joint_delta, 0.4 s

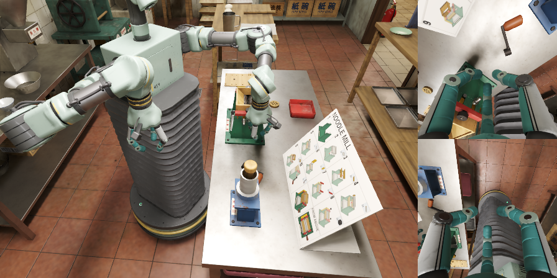R joints 121 66 -91 122 -113 134 8, 352 -324 312, 0 0 -100, -100 -5 0, 40, tips 0 -28 146, 24 14 147, -24 14 146. L joints 101 12 -102 82 -114 107 -46, 532 44 162, -2 11 -99, 18 -98 -11, 22, tips 0 19 147, 17 -9 147, -17 -10 147. Torso joints 366. Base. Camera 819 -670 853, -43 58 -69, 82 57 -3

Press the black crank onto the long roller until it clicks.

R500499501501501500502501t500501499i500499499m500500500 L424375461315488451411501t500500500i500500500m500500500 B500500500
